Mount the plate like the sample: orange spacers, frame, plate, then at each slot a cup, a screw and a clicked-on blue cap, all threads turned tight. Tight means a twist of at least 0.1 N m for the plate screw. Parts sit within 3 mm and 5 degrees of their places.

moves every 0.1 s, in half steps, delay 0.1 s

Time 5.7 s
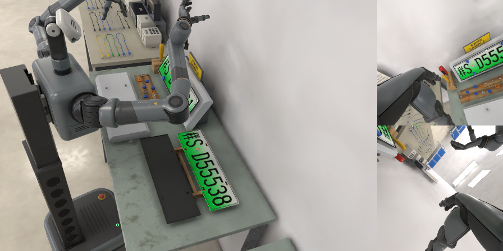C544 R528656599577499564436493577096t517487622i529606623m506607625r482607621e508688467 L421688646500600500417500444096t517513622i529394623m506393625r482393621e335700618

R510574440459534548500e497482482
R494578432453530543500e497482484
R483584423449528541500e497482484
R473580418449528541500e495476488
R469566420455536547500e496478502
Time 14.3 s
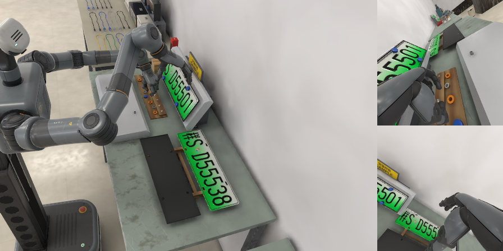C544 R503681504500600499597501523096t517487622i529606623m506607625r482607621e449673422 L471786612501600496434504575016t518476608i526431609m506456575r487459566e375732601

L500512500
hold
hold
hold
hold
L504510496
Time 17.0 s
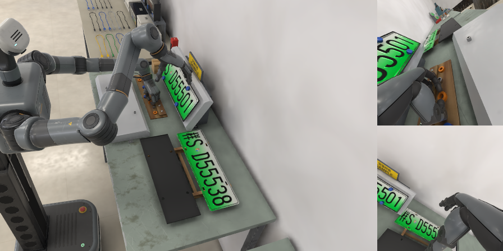C544 R503681504500600499597500523096t517487622i529606623m506607625r482607621e449673422 L474799609502600496434504575007t518472608i525439609m506456575r487459566e380737597

Lt500496499i500505498m500500497r500500497
Lm500500497r500500497
Lm500500497
Lm500500497r500500497
L500496500
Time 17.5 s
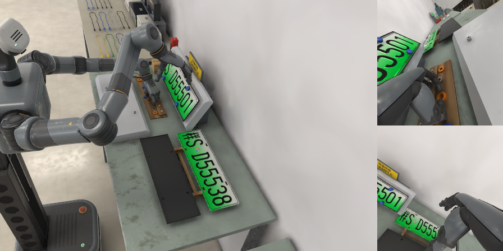C544 R503681504500600499597500523096t517487622i529606623m506607625r482607621e449673422 L474799609502600496434504575007t517472608i525439609m506456569r487459562e380737597

L500488500m500500497r500499498
L498476498
L494466498e483486515
L492452498
L490436497
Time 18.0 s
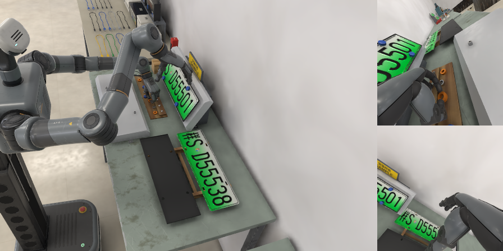C544 R503681504500600499597501523096t517487622i529606623m506607625r482607621e449673422 L473794609502600496433504575007t517472608i525439609m506456566r487458559e378735599

L474432500
L445438507
L421458513500502500500
L405480518498504500500
L399496522
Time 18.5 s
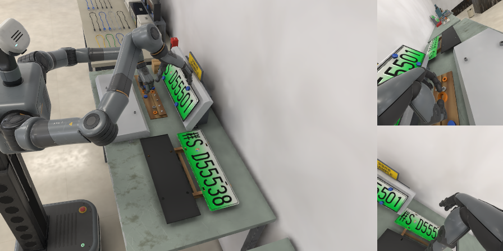C544 R503681504499600500597501523096t517487622i529606623m506607625r482607621e449673422 L462779610502600497434503575007t517472608i525440609m506456566r487458559e364729605

L396502524
L397502522500504502500e410468505
L397502522e416464501
L398502524498502500500
L396502524498502500500
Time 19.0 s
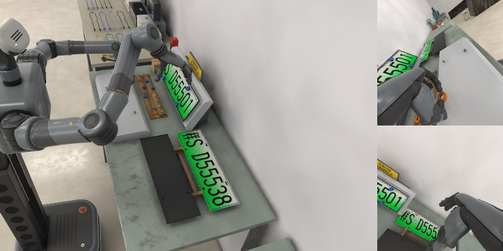C544 R503681504499600499597501523096t517487622i529606623m506607625r482607621e449673422 L438778615502600497436503577007t517472608i525440609m506456566r487458559e339722608

L403502522
L415502519500502502500
L437500516
L459500512
L478502507
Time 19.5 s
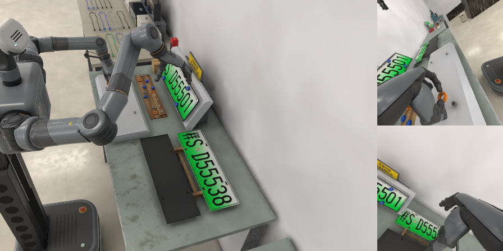C544 R502681504500600499597501523096t517487622i529606623m506607625r482607621e449673422 L413778621502600497437504578007t517472608i525440609m506456566r487458559e321718604

hold
L498500500500502500500
hold
hold
hold
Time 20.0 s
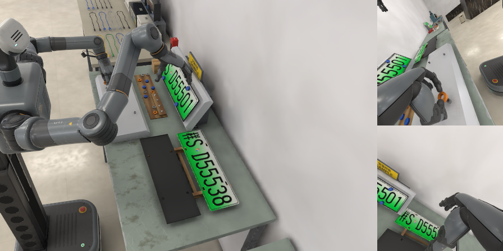C544 R503681504500600499597501523096t517487622i529606623m506607625r482607621e449673422 L409778622502600497438504578007t517472608i525440609m506456566r487458559e319718603

L500514498502500504500
L500526498504500506500
L500528498506500504500e506494504
L500522498506500502500
L502516498t502496498m500499499r500499499
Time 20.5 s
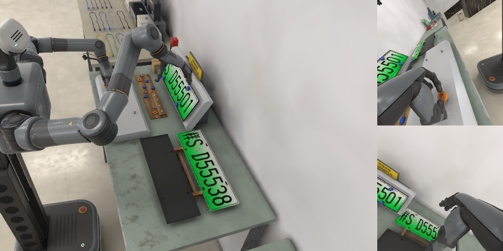C544 R503681504500600499597501523096t517487622i529606623m506607625r482607621e449673422 L409783622499600499438500579007t517472608i525440609m506456566r487458559e320718603

L502510498
L500508500
L500510500
L500512500
L500510500
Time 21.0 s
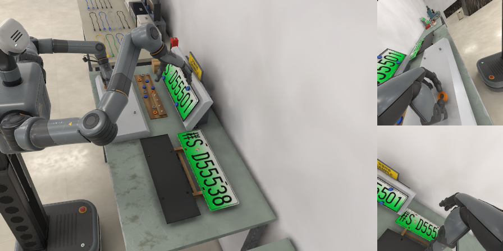C544 R503681504500600499597500523096t517487622i529606623m506607625r482607621e449673422 L409786622498600501438499578008t518472608i525439609m506455565r487457558e321719603

hold
hold
L500500498500500502500
hold
hold
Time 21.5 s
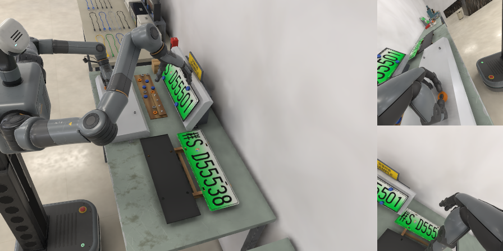C544 R503681504500600499597500523096t517487622i529606623m506607625r482607621e449673422 L409787622498600501438498578008t518472608i525439609m506455565r487457558e321719603

Lt501497499i500503499
Lt500499500i500501500
Lt500501500i500499500
Lt500502500i500498500
Lt500503500i500497500
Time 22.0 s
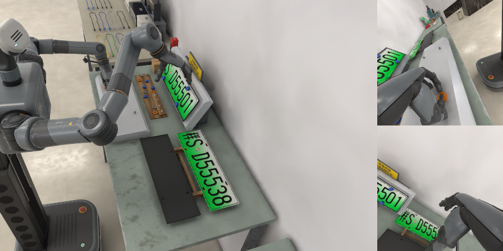C544 R503681504500600499597501523096t517487622i529606623m506607625r482607621e449673422 L409787622498600500438498578008t518472608i525439609m506455565r487457558e321719603

Lt500504500i501494500m500501504r500501503
Lt500501500m500500506r500502506
Lm500500506r500502507
Lm500500506
Lr500500503
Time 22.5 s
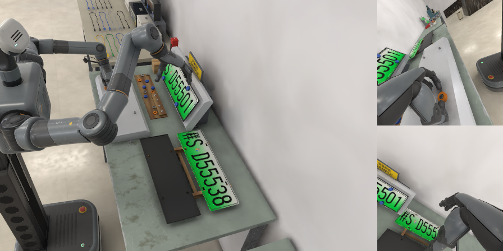C544 R503681504500600499597501523096t517487622i529606623m506607625r482607621e449673422 L409787621498600500438498578014t518475608i526433609m506456571r487460564e321719603

hold
Lm500500501
Lm500500501
L500496500
L500480500
L502464498t499501500i500499500
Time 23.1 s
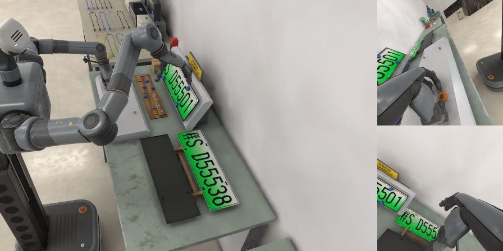C544 R503681504500600499597501523096t517487622i529606623m506607625r482607621e449673422 L409787622498600500438498578014t518475608i526433609m506456575r487459566e321719603

L521448491
L541444480
L568462468498502498500e541486518
L589488459498504498500
L599498456498504498500
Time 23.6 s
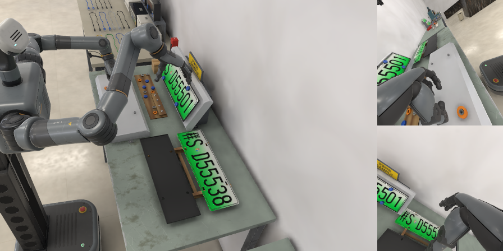C544 R502681504500600500597500523096t517487622i529606623m506607625r482607621e449673422 L420776616498600500439499579015t517475608i526432609m506456575r487459566e325715606

L601500454498502498500
L599500454498502498500
L599500452498504496500
L599500452498504496500
L601500452
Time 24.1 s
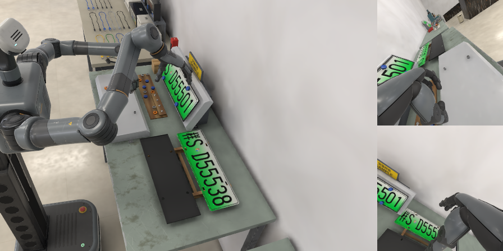C544 R503681504500600499597500523096t517487622i529606623m506607625r482607621e449673422 L446776604499600498441501581015t517475608i526432609m506456575r487459566e347722609

L601500452500502496500
L599504454498504496500
L593522457
L584542465500502498500
L561558478
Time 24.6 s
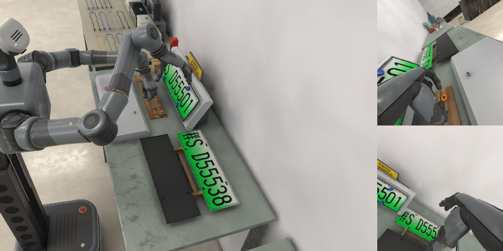C544 R503681504500600499597500523096t517487622i529606623m506607625r482607621e449673422 L472779592500600496443503582015t517476608i526432609m506456575r487459566e372730603

L539566490
L518554499500500498500
L506534500
L502516500
hold
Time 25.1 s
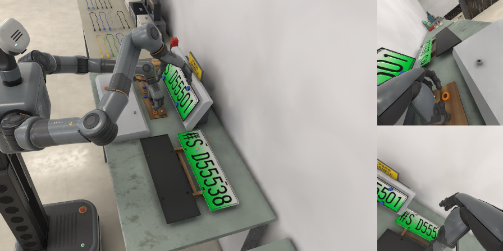C544 R503681504500600499597501523096t517487622i529606623m506607625r482607621e449673422 L480791590501600496444504583015t517475608i526432609m506456575r487459566e383735596

hold
hold
hold
L506512492
L511524485
L511526485
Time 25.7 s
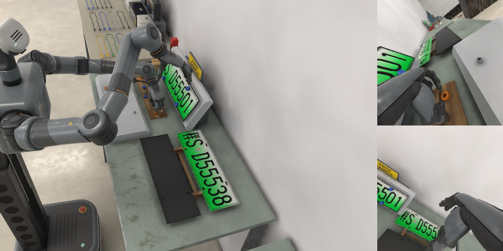C544 R503681504500600499597500523096t517487622i529606623m506607625r482607621e449673422 L481794589501600496444504583015t517476608i526432609m506456575r487459566e383736595

L509520490
L504518494
L500514498
L498508500
hold
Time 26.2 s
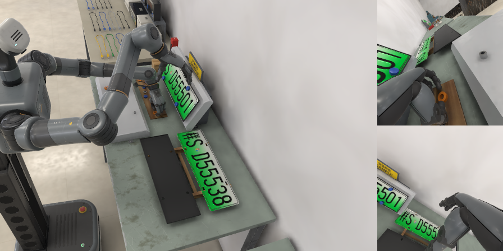C544 R503681504500600499597501523096t517487622i529606623m506607625r482607621e449673422 L483799587501600496444504582015t517476608i526432609m506456575r487459566e386738593

hold
Lt500495500i499505500
hold
Li499505500
Li499506500
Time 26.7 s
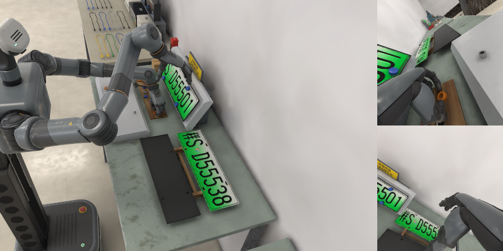C544 R503681504500600499597501523096t517487622i529606623m506607625r482607621e449673422 L482799587501600496444504582009t517472608i525436609m506456575r487459566e386738593

hold
Lt501502499i500501499
Lt501499498i500502498m500500498r500500498
Lt501497498i500502498m500500497r500500497
Lt501496499i500503499m500500497
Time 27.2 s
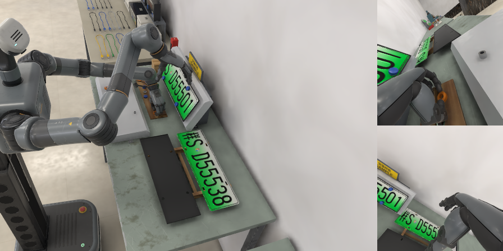C544 R503681504500600499597501523096t517487622i529606623m506607625r482607621e449673422 L482799587501600496444504582008t517472607i525439609m506456574r487459565e386738593

L500500500i500504499m500500497r500500497
Lm500500497r500500497
Lm500500497
Lm500500497r500500497
L500496500
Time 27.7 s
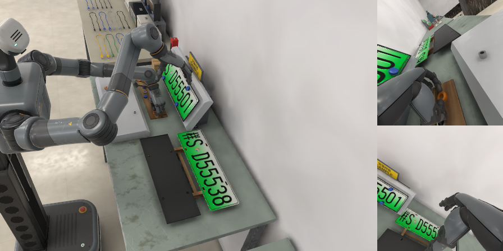C544 R503681504500600500597500523096t517487622i529606623m506607625r482607621e449673422 L482799587501600496444504582007t517472608i525439609m506456569r487459561e386738593

L500488500t500497499m500500497r500499498
L498476500
L492464498e487486517
L488450495e481482523
L486436495e479480523
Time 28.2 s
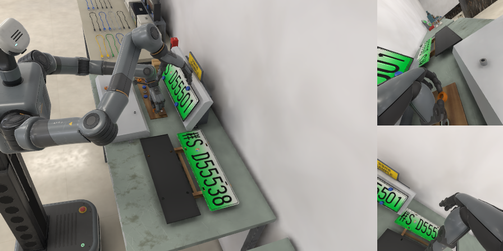C544 R503681504500600499597501523096t517487622i529606623m506607625r482607621e449673422 L482793586501600496444504583007t517471608i525439609m506456566r487458559e384736595

L475432490500508500500e472480524
L451438477500518500500
L432460468498528500500
L422480463498534500500
L418496461498536502500
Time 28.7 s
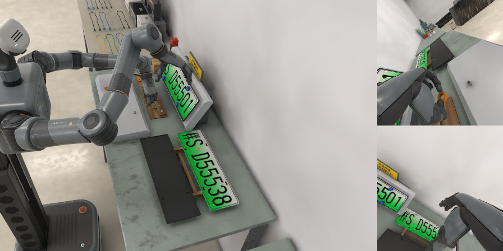C544 R503681504500600499597501523096t517487622i529606623m506607625r482607621e449673422 L470778581502600496457504590007t517471608i525439609m506456565r487458559e375732602

L418502461498538502500
L420502461500538502500
L420502461500538502500
L418502459498538502500
L418500461498538500500
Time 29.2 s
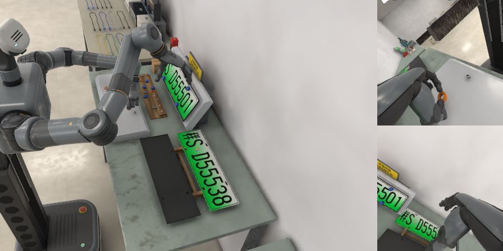C544 R503681504499600499597501523096t517487622i529606623m506607625r482607621e449673422 L448778571500600497490503599007t517471608i525439609m506456565r487458559e363731605

L424500463498536500500e465486508
L434502466498530502500e474486506
L447502475500524502500
L465500484500516502500
L482498493500508500500
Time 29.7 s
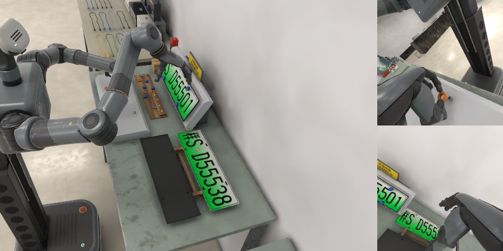C544 R503681504500600499597501523096t517487622i529606623m506607625r482607621e449673422 L430778562499600497518503598007t517471608i525439609m506456565r487458559e354728607

L494500498
hold
L500500500498500502500
hold
L500500498500500500500
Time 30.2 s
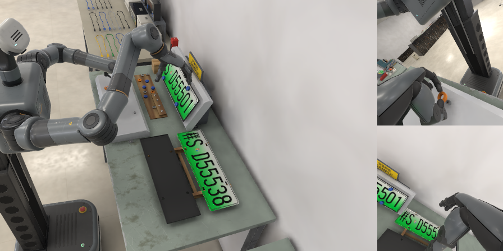C544 R503681504500600499597501523096t517487622i529606623m506607625r482607621e449673422 L429778562498600496520504598007t517471608i525439609m506456565r487458559e353727607

hold
L500500500
hold
L502506500
L502520500502500502500
L502528502
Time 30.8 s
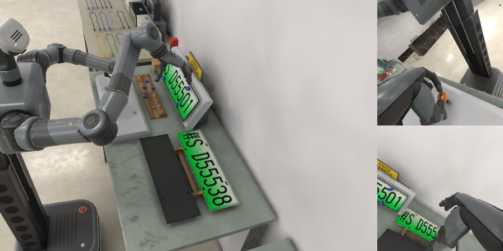C544 R503681504500600499597500523096t517487622i529606623m506607625r482607621e449673422 L429779562498600496520504598007t517471608i525439609m506456565r487458559e353728607

L502528502502500502500
L502520500502500502500
L502512498
L500508498
L500508498
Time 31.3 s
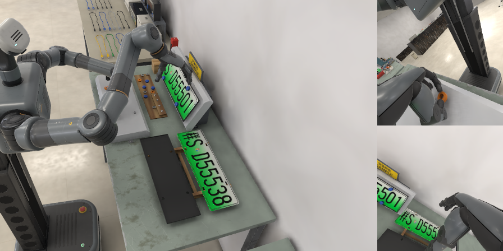C544 R503681504500600499597501523096t517487622i529606623m506607625r482607621e449673422 L429785562496600498520503598007t517471608i525439609m506456565r487458559e355730606

L500510500
L500510500
L500508500
hold
hold
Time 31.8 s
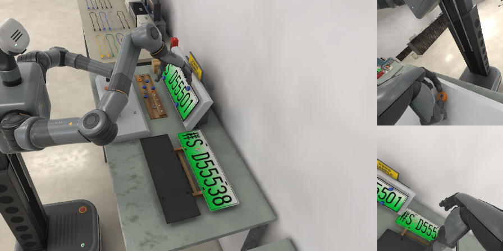C544 R503681504500600499597501523096t517487622i529606623m506607625r482607621e449673422 L429787562496600498520503598007t517471608i525439609m506456565r487458559e355731605

hold
Lt501498500i500502499
Lt501500500i500501500
Lt500501500i500499500
Lt499502500i500498500
Lt499503500i500497500
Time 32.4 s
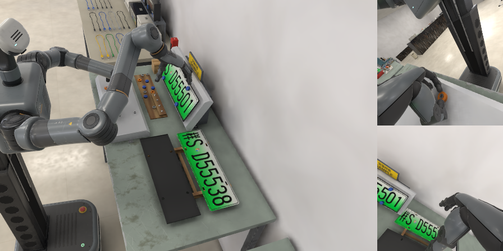C544 R503681504500600499597501523096t517487622i529606623m506607625r482607621e449673422 L430788562496600498520503598007t517472608i525439609m506456565r487458559e355731605

Lt500504500i501494500m500500504r500501504
Lt501501500m500500506r500501505
Lm500500507r500501506
Lm500500505r500500504
Lm500500503r500500503
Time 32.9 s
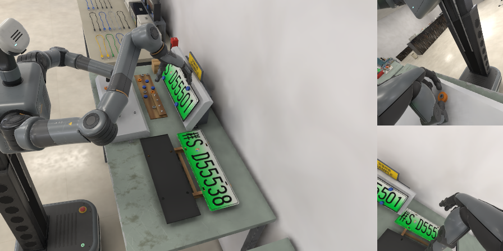C544 R503681504500600499597501523096t517487622i529606623m506607625r482607621e449673422 L430788562496600498520503598014t517475608i526433609m506456571r487460564e355731605

Lm500500502
hold
hold
L500482500
L500464500t500501500i500499500
L504448508500492500500
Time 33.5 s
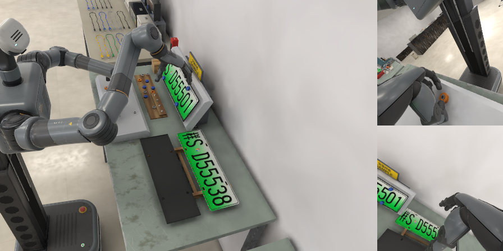C544 R503681504500600499597501523096t517487622i529606623m506607625r482607621e449673422 L430785562497600498520503598013t517475608i526433609m506456575r487460566e355731606

L507442516498482502500
L513462525498474502500
L516488531498468502500
L518500535498462502500
L516500537498462502500
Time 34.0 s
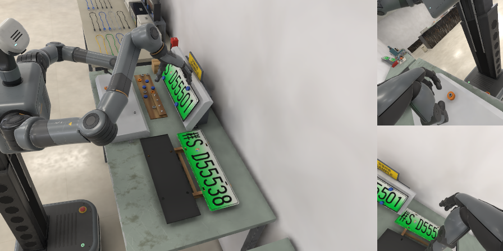C544 R503681504500600500597501523096t517487622i529606623m506607625r482607621e449673422 L433776568496600495498504600015t517475608i526432609m506456575r487460566e352726608

L516500535498462502500
L518500535498462502500
L518500535498464502500e482486503
L516500535498464502500
L516500535498462500500
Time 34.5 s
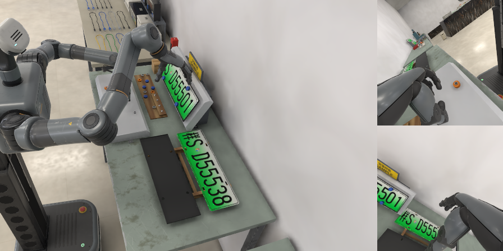C544 R503681504500600500597501523096t517487622i529606623m506607625r482607621e449673422 L437776576496600492467506594015t517475608i526432609m506456575r487460566e346723608

L518500535498462500500
L516500533498464502500
L516500533498464502500
L516500535498462502500
L516500535498462502500
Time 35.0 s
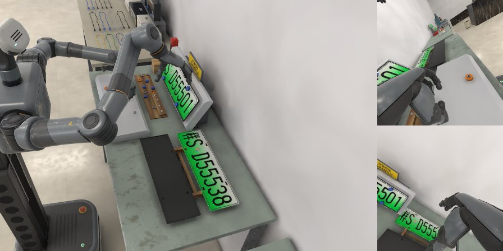C544 R503681504500600499597501523096t517487622i529606623m506607625r482607621e449673422 L442776586498599489436507577015t517475608i526432609m506456575r487460566e342721608

L516500535498464502500
L516500533498464502500
L518500533500462500500
L518500533500462500500
L516500533498464502500e496482504
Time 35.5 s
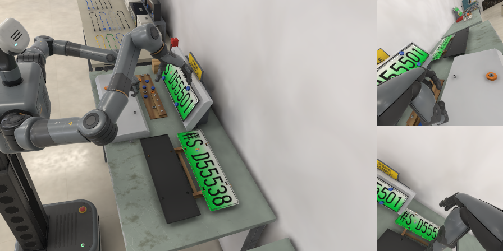C544 R503681504500600499597501523096t517487622i529606623m506607625r482607621e449673422 L447776596501599487412507546015t517475608i526432609m506456575r487460566e338719608

L516500535498464502500
L516500535498462502500
L516500533498462502500
L516500533498464500500
L516500533498464500500
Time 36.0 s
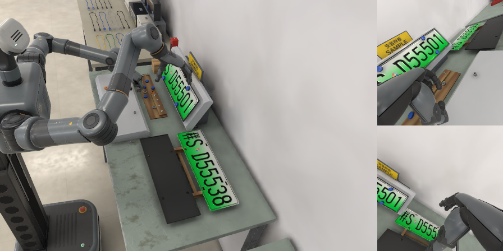C544 R503681504500600499597501523096t517487622i529606623m506607625r482607621e449673422 L452776605504599485401506513015t517475608i526432609m506456575r487460566e338716609

L516500533498462502500
L518500533498462502500
L518500533498462502500
L516500533498462502500
L516500533500462502500
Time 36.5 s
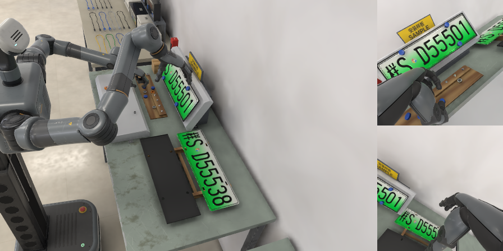C544 R503681504500600499597501523096t517487622i529606623m506607625r482607621e449673422 L456776615508599485403504477015t517475608i526432609m506456575r487460566e339718609

L518500533500464502500
L518500533498464502500
L518500533498462502500
L518500533498462502500
L518504533498464502500
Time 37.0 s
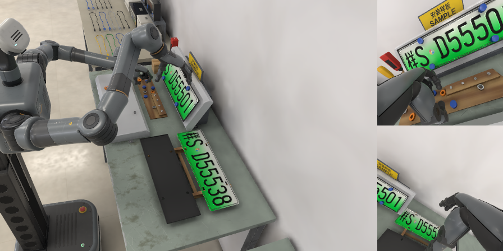C544 R503681504500600499597500523096t517487622i529606623m506607625r482607621e449673422 L461776623511598486415502448015t517475608i526432609m506456575r487460566e344725608

L524524535500464502500
L532544536500468500500
L533562526500478500500
L529566516500490500500
L520552507
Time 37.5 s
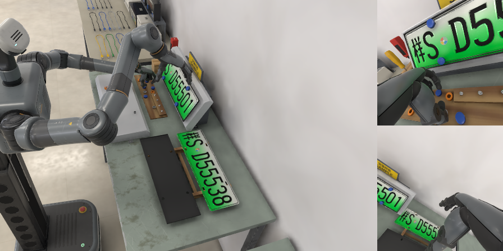C544 R503681504500600499597500523096t517487622i529606623m506607625r482607621e449673422 L468786632513598488434500424015t517475608i526432609m506456575r487460566e355734604

L510532503
L504514500
hold
hold
hold
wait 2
